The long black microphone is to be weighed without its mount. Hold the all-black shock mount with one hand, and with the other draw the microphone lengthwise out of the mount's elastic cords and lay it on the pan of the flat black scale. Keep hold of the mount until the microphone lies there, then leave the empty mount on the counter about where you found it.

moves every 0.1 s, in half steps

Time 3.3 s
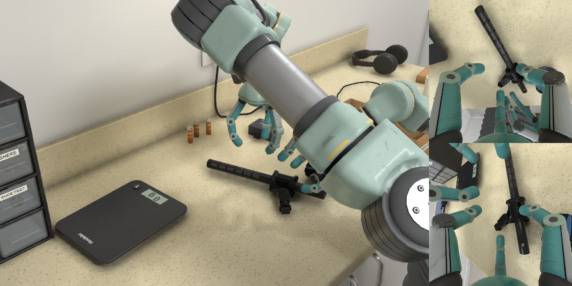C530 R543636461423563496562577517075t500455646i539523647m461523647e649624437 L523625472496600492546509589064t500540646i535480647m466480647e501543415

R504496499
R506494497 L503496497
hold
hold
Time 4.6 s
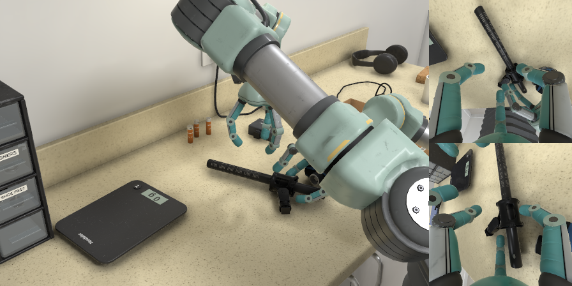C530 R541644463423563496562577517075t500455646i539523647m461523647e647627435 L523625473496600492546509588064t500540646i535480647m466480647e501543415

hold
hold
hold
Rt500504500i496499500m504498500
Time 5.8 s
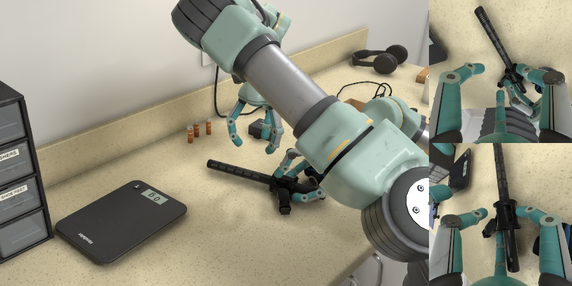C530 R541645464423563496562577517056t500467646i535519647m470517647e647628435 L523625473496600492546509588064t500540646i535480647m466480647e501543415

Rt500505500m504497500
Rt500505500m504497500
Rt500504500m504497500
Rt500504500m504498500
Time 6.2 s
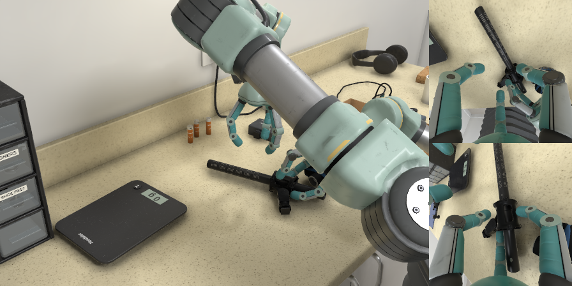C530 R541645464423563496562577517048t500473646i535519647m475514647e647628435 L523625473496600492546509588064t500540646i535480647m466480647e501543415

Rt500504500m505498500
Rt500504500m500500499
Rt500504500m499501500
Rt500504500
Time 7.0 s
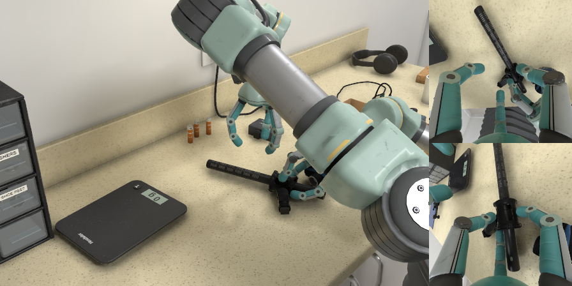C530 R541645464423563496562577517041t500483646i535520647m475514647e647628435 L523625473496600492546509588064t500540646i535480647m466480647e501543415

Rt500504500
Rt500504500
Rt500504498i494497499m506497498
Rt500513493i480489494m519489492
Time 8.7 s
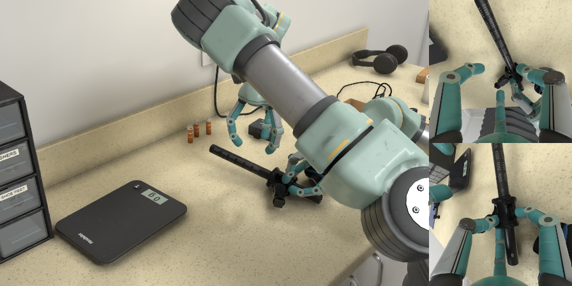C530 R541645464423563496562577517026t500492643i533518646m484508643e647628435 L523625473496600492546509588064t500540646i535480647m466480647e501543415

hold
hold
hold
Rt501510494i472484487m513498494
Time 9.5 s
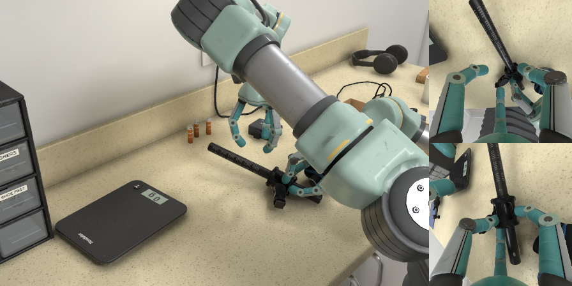C530 R541645464423563496562577517026t500491643i534516646m485509643e647628435 L523625473496600492546509588055t500542646i528484648m473484648e501543415

Rt502509495m512498495 Li491505500m509506500
Rt502509495 Li490506499m510506499
Rt502509495 Li489506498m511506498
Rt502509495i470484486 Li492505498
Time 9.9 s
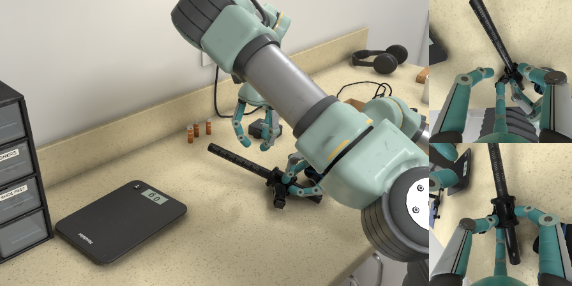C530 R541645464423563496562577517026t500491644i534516646m485509643e647628435 L523625473496600492546509588038t500543646i517490648m483491648e501543415

Rt502509495i470484485m511498495
Rt502509495
Rt502509495 Li499501500
Rt502509495
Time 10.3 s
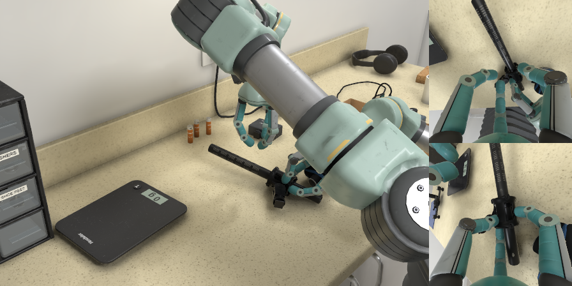C530 R541645464423563496562577517026t500491644i533517646m485508643e647628435 L523625473496600492546509588031t500543646i512493646m488493646e501543415

Rt502509496i470483485m511499496
Rt502509496
Rt502509495
Rt502509495
Rt502509494i470483484 L501496496
Rt502509495 L503494494
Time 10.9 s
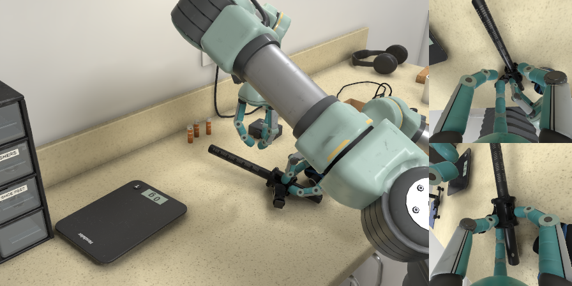C530 R541645464423563496562577517026t500491644i532517646m485508644e647628435 L523625473496600492546509588031t500543646i512493647m488493646e501543415

Rt502509495
Rt502509495m511500496
Rt502509495
Rt502509494
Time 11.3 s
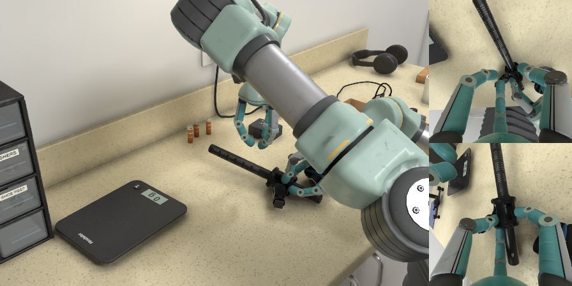C530 R541645464423563496562577517026t500491644i532517646m485508644e647628435 L523625472496600492546509588031t500543646i512493647m488493646e501543414

Rt502509495i470482484
Rt500489499i507504500m493504498
Rt500491497i511507500
Rt500491497i512508500
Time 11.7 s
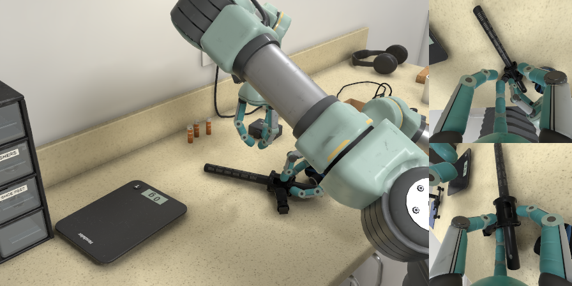C530 R540645464423563496562577517040t500483642i539521646m480511642e647628435 L523625472496600492546509588031t500543646i512493647m488493646e501543414

Rt500489498i508505500m492504498
Rt500491503i499500500m487508502
Rt500494505i495498501m484510504
Rm490506504
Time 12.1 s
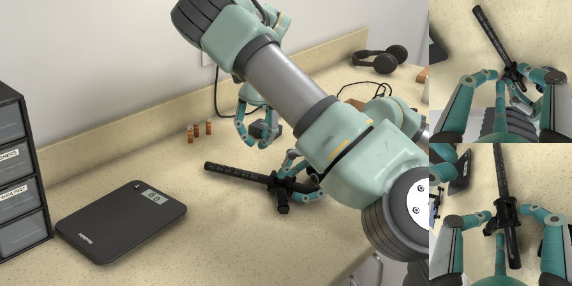C530 R541645464422563496562577517059t500473645i540522646m466520644e647628435 L523625472496600492546509588031t500543646i512493647m488493646e501543414

Rm494504503
Rt500501501i498500500
Rt500500501m499501501
Ri499500500
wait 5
R503498497
hold
hold
R497498500
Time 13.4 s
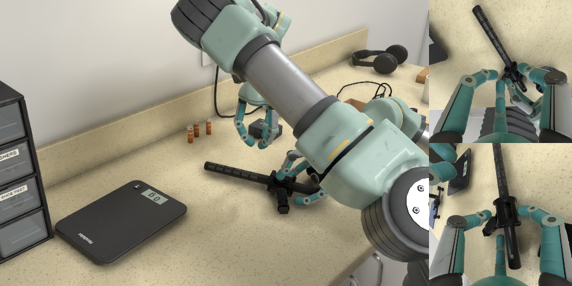C530 R541645464422563496562577517060t500473647i537522647m462522646e647628435 L523625472496600492546509588031t500543646i512493647m488493646e501543414

R491498503
R487498504
R487498504
R491498503
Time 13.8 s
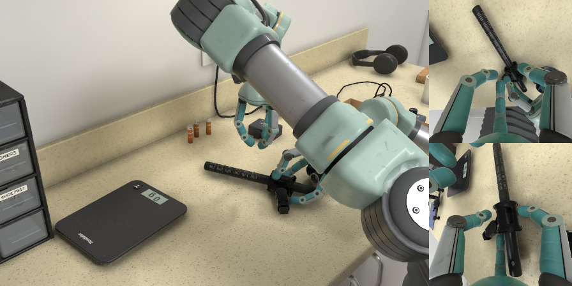C530 R538646465423563496562577517060t500473647i537522647m462522646e644627435 L523625472496600492546509588031t500543646i512493647m488493646e501543414

hold
L503496497
R503496497
hold
Rt500510500i490494500m508495500
Rt500514499i489494500m510494501
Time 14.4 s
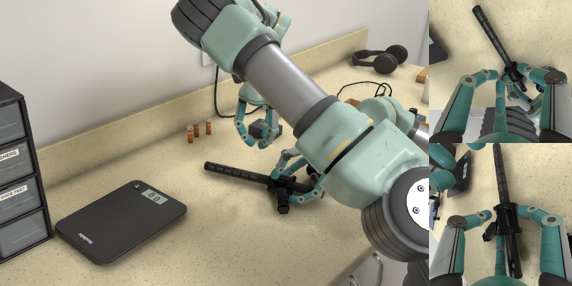C530 R538646465422563496562577517056t500475647i536521647m464521646e644627435 L524625472496600492546509588031t500543646i512493647m488493646e501543414

Rt500515498i489494500m510494501
Rt500516496i489494499m510495500
Rt500517496i488493499m511494500
Rt500516495m511494499
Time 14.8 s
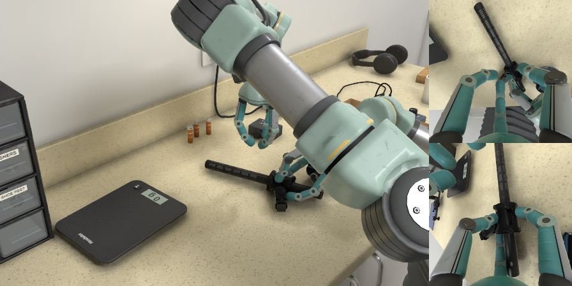C530 R538646465423563496562577517038t500490646i533520649m471516648e644627435 L524625472496600492546509588031t500543646i512493647m488493646e501543414

Rt500517494i486490497m508498500
Rt500519491i484489496m506500500
Rt500520489m506500499
Rt500518489i484487495
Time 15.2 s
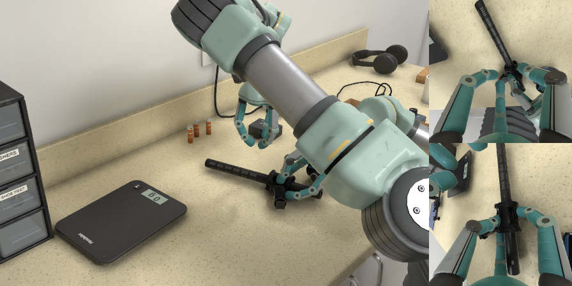C530 R538645465423563496562577517035t500496646i534522650m472516649e644626435 L524625472496600492546509588031t500543646i512493647m488493646e501543414

hold
hold
L501510499e496518507
L499524499500502500500
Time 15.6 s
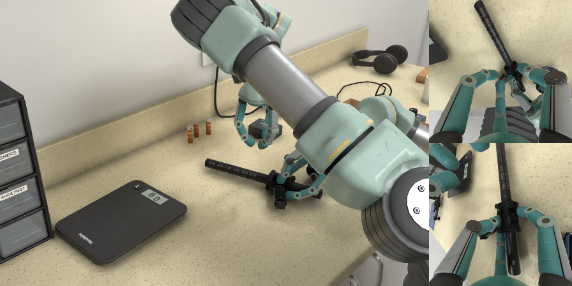C530 R538645465423563496562577517035t500496646i534522650m472517649e644626435 L523625472496600492546509588031t500543646i512493647m488493646e501543414

L496546499
L493558499499504499500
L493570499499504499500
L493570499
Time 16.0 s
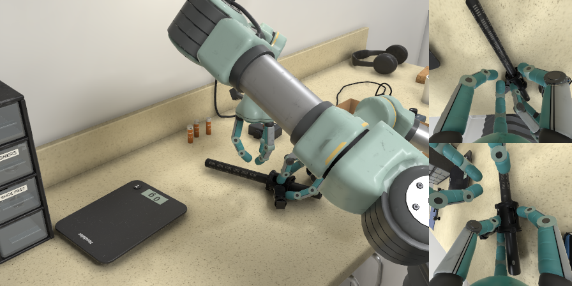C530 R538645465423563496562577517035t500496646i534522650m472517649e644626435 L522636472496600491548509587031t500543646i512493647m489493646e499549417

L496562499501502499500
L499548496
L500536494
L500526494
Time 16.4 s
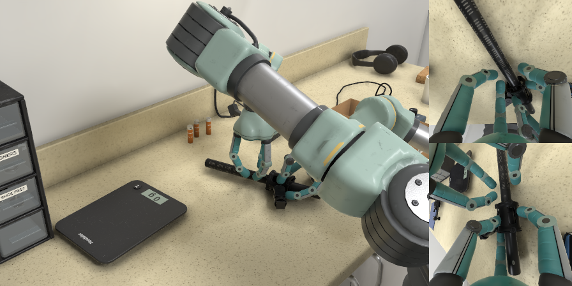C530 R538645465423563496562577517035t500496646i534522650m472517649e644626435 L521645472497600492548509587031t500543646i512493647m489493646e498554419

L501516496
hold
hold
hold
Lt500496500i496502500m503502500
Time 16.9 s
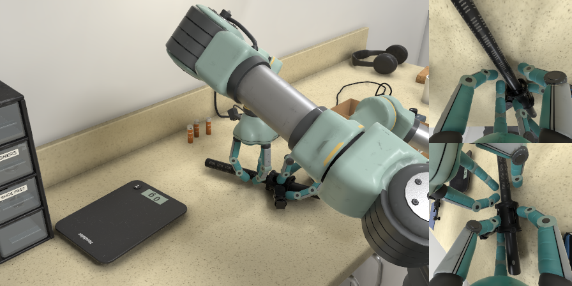C530 R538645465423563496562577517035t500496646i534522650m472517649e644626435 L521647472497600492548509587030t500543646i512493647m489493646e498555419

Lt500495500m504502500
Li495502500m504503500
Lt500495500i495503500m504503500
Lt500495500i495503500m504503500
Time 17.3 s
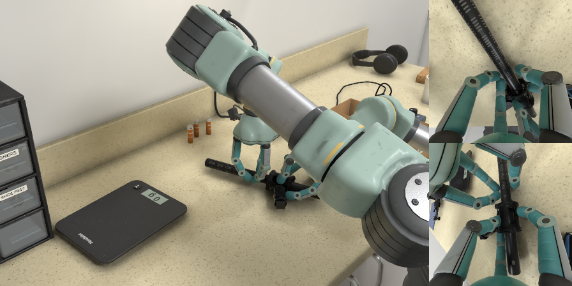C530 R538645465423563496562577517035t500496646i534522650m472517649e644626435 L521647472497600492548509587020t500537646i507496647m492496647e498555419

Lt500495500m504502500
Lt500495500
Lt500495500
Lt500499500i496501498m504501498
Lt500490497i484509490m516508490
Lt500480492i473515478m527515478
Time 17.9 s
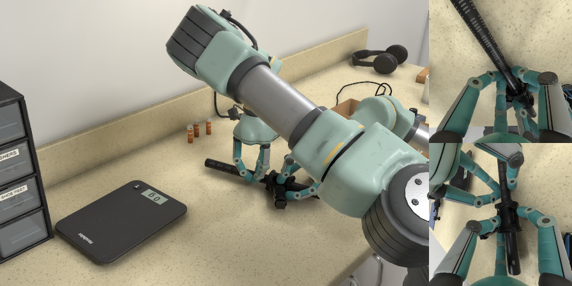C530 R538645465423563496562577517035t500496646i534522650m472517649e644626435 L521647472497600492548509587012t500531646i506498647m494498647e498555419

Lt500472487i466519468m534518468
hold
Li466517469
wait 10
L493494501
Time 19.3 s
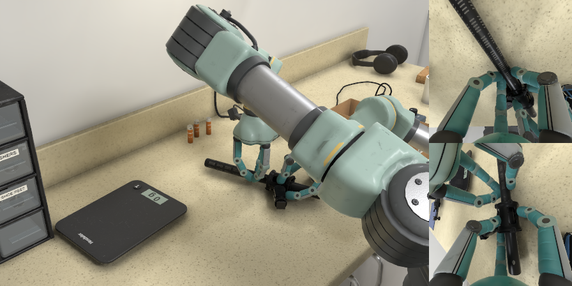C530 R538645465423563496562577517035t500496646i534522650m472517649e644626435 L521647472497600492548509587010t500529646i505499647m495499646e498555419

L484494507
L476492513m534517469
L474492514503500500500
L477494508513500493500
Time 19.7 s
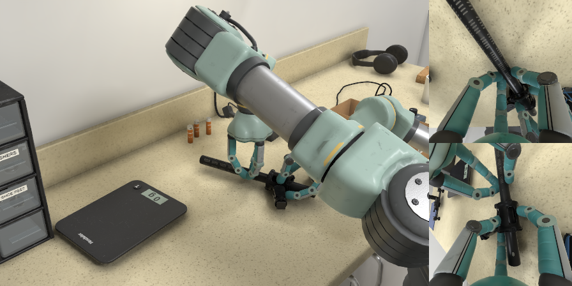C530 R538645465422563496562577517035t500496646i535521650m473518649e643626435 L518646474497600492549508587010t500529646i504499647m495499647e498556419

L482498504526500486500
L484500498535500482500
L486502497540500480500e435522432
L487502499541500479500e438528429
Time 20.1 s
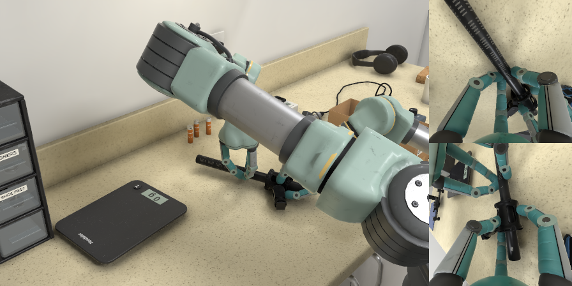C530 R537645465422563496562577518035t500497645i537519650m475518648e643626435 L516647474508599511549486586010t500529646i504499646m494500647e488558409

L487502501540500478500
Ri479490494m504496499 L490502501540500478500e444542429
Rt500515491m505496500 L492502500540498478500e450540429
Rm506496499 L493504499541498479500
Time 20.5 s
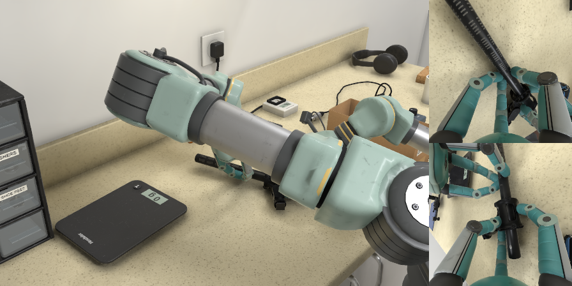C530 R537645465422563496561577518033t500498645i538518650m476517649e643626435 L515648475521592533546461580010t500529646i504499646m494499647e479564397

Rt500514491i477491494 L494504497538498479500e461542435
Rt500513492m505496499 L496500499528498486500
hold
hold
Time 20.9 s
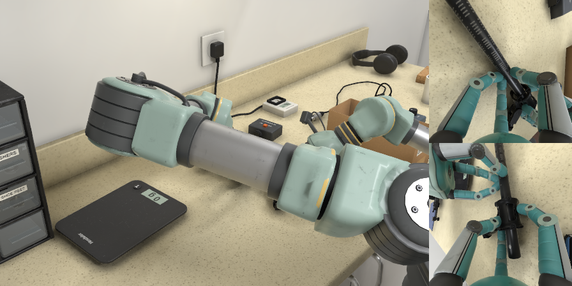C530 R537645465422563497562577518033t500498645i538519650m477517649e643626435 L515649475527584546541446574009t500528645i503499646m494499647e474569388

hold
hold
L499494501490500507500
L500490503477500514500t500478490i468518469
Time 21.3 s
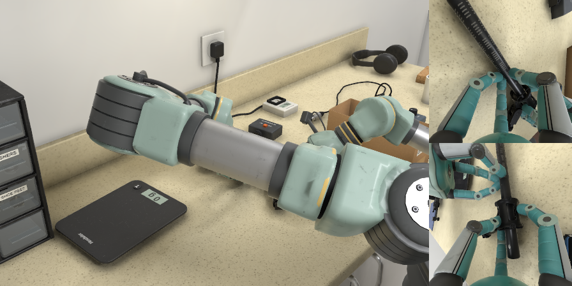C530 R537645465422563497562577518033t500497646i538519650m477516649e643626435 L515648475526586544542449575007t500525644i503498647m494499647e474569389

L501488504466500520500
L501488504463498522500
Ri478489494m506498499 L501490504460498522500t500484493i469515472m533515471
Ri479486494 L503490506460500522500i470510474m531510474
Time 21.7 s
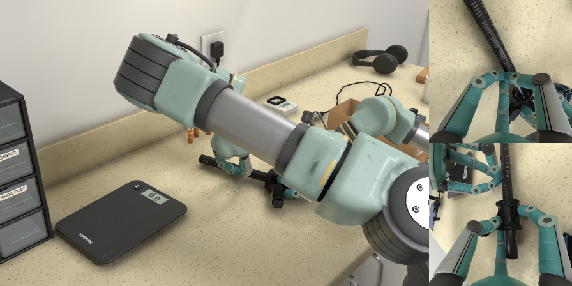C530 R538645465422563497562577517033t500498645i537522650m476515649e644626435 L514647475515596524547472584003t500515640i505505645m495505645e482560400

Ri480486494 L504490504460500522500t500490495i469510473m532510473
Rm507499498 L506490503462500524500t500508506i499493501m501493501
Ri480486494 L507492504462500524500
L506494503466500520500t500506506
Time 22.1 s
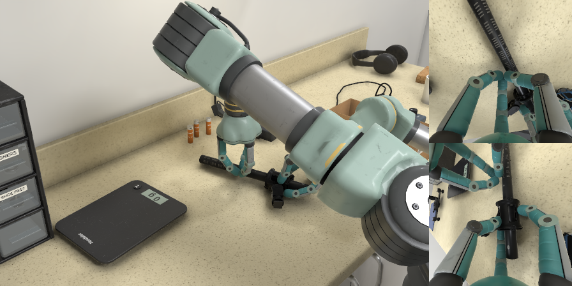C530 R538645465422563497562577517033t500497645i537521649m477515649e644626435 L514646475502600501549499587003t500516643i506500647m493500647e494553414

L506498503t500504504m503497500
Lt500502503
Lt500501503
R500498497500500500500 L500498497500500500500t500501503i497500499
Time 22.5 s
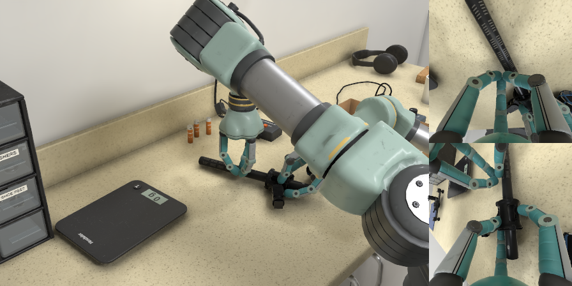C530 R538645465422563497562577517033t500498645i538520649m477516649e644626435 L514645476498600494549506587001t500512644i507498647m493498648e500552419

Lt500501503
R501498499 L501496499t500500502
R503498497 Lt500498502
Lt500498502
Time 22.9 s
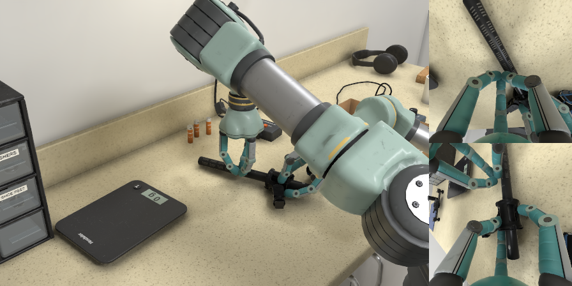C530 R538645465423563497562577517033t500498645i538521649m477516649e644626435 L514645476499600494549506587000t500510646i507497648m493497648e500552419

Lt500497501
L503500497t500500501i502498499m498498499
Lt500509498i506496500m493496500
Lt500509498i505497499
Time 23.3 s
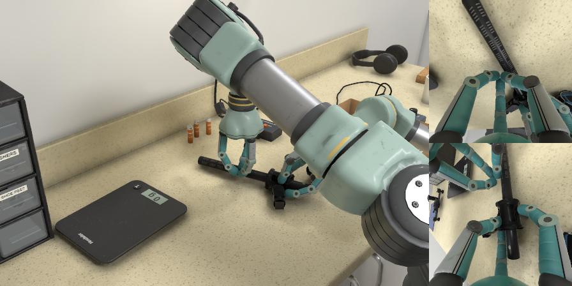C530 R538645465423563497562577517033t500498645i538521649m477517649e644626435 L514645476499600494549506587006t500510645i510494647m490494648e500552419

L503498497t500509498m497498499
Lt500510498i501500499
Lt500510498
Lt500513500
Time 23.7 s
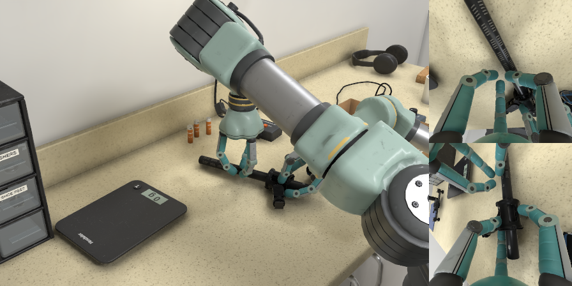C530 R538645465423563497562577517033t500498645i538521649m477517649e644626435 L514645476499600494549506587014t500518640i511493647m489493647e500552419

Lt500519503
Lt500528507
Lt500530505
Lt500516503
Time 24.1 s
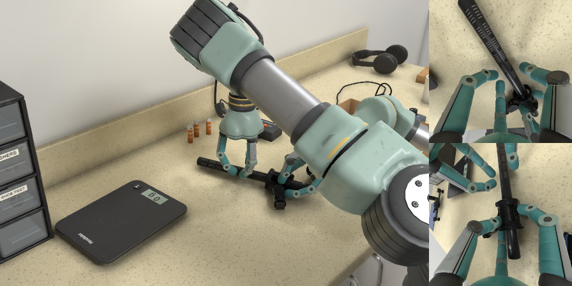C530 R538645465423563497562577517033t500498645i538520649m477518649e644626435 L514645476499600494549506587034t500549646i511494646m489493647e500552419

Lt500501501
Lt500493500
Lt500493500
hold
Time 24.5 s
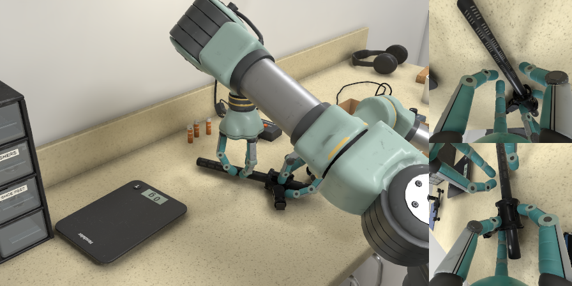C530 R538645465423563496562577517033t500498645i538520649m477518649e644626435 L514645476499600494549506587031t500545647i511494646m489493647e500552419

Rm506496498 L506500497499500501500t500498500
L511504494494498503500
L520508492489498503500
L526512489484498504500
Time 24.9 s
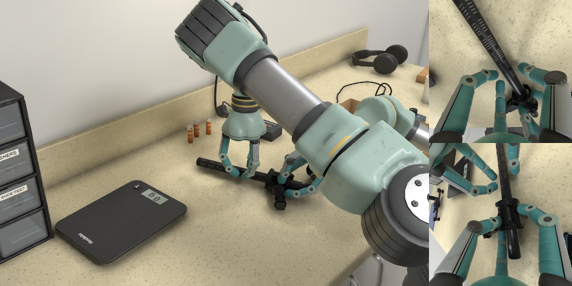C530 R538645465423563497562577517033t500498645i538520649m477518649e644626435 L516647475497599490548510587030t500543647i511494646m489493647e501552421

L527512490484498504500
L524512490487498504500
L516506493
hold
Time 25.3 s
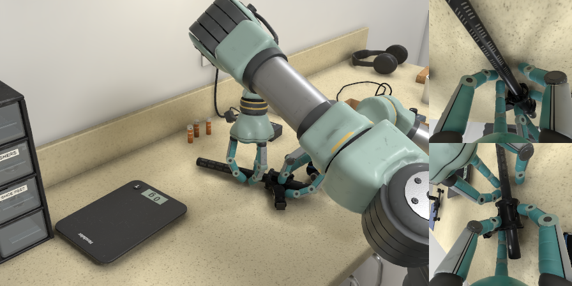C530 R538645465423563496562577517033t500498645i538519649m477518649e644626435 L520649474496598483547517587030t500543647i511494646m489493647e506553425

hold
hold
Lt500495500i496502500m504503500
L501494496
L501494496499500501500t500495500i496502500m505503500
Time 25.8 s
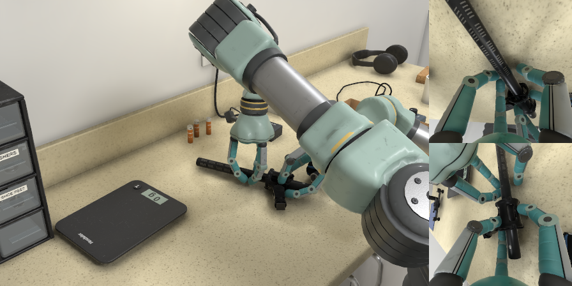C530 R538645465423563496562577517033t500498645i538519649m478518649e644626435 L520649474496598483547517587023t500539647i509495647m492495647e506553425

Lt500495500i496503500m505503500
Lt500495500i496503500m504503500
Lt500495500i496502500
Lt500495500m503501499
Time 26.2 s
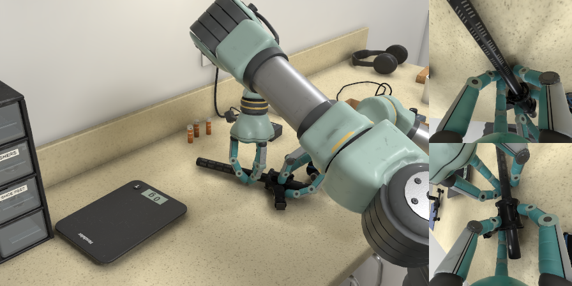C530 R538645465423563496562577517033t500498645i538519649m478518649e644626435 L520649474495598483547518587016t500533647i507497648m493498648e506553425

Lt500495500
Lt500499499m504501498
Lt500490497i484508490m516508490
Lt500479491i473515478m528515478
Lt500472487i466519467m535519467
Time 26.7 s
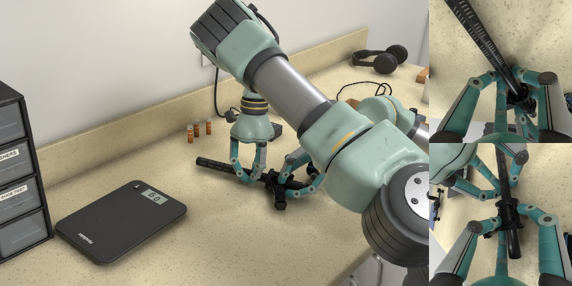C530 R538645465423563496562577517033t500498645i538519649m478518649e644626435 L520649474495598483547518587011t500530646i505499647m495499647e506553425

L501496499i467517468m534518468
Li467517469
hold
hold
Lt500509500i498499497m502499497
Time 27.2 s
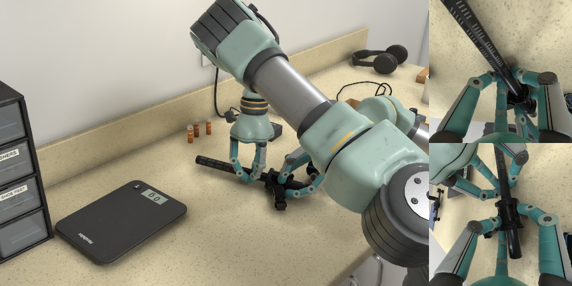C530 R538645465422563497562577517033t500498645i539519649m478518649e644626435 L519649474495598482547518587010t500529645i505499646m495500647e506553425

Lt500514500i505495500m494494500
Lt500517500
Lt500509501
Lt500499501
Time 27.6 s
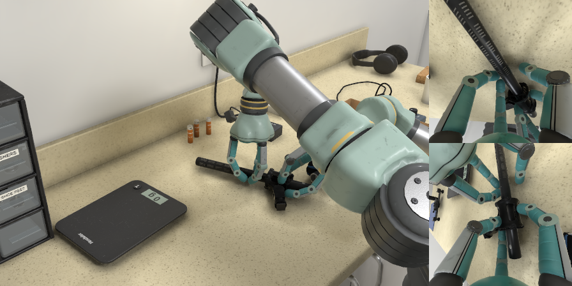C530 R538645465423563497562577517033t500498645i539519649m478518649e644626435 L519648474495598483547518587028t500545646i509495646m490494647e506553425

Lt500495501
hold
hold
hold
L503494497
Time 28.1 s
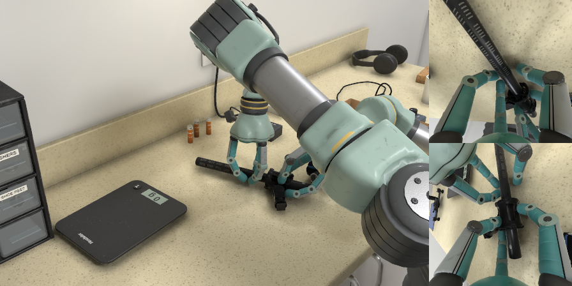C530 R538645465423563497562577517033t500498645i539519649m478518649e644626435 L519648474495598483547518587026t500540646i510495646m489494647e506553425

L503490497m501500500
hold
hold
hold
Lt500496500i497502500m504503500
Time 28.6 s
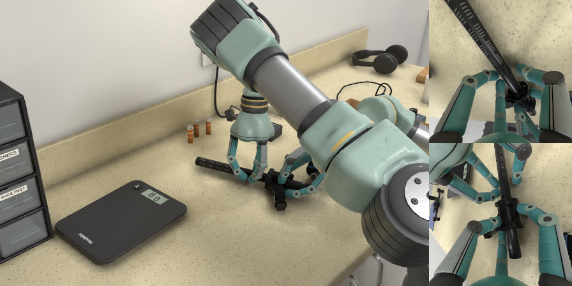C530 R538645465423563497562577517033t500498645i539519649m478518649e644626435 L520648474495598483547518587025t500540646i510495646m490494647e507553425

Lt500495500i496502500
Lt500495500i496502500m505503500
Lt500495500i496502500m504502499
Lt500495500i496502500
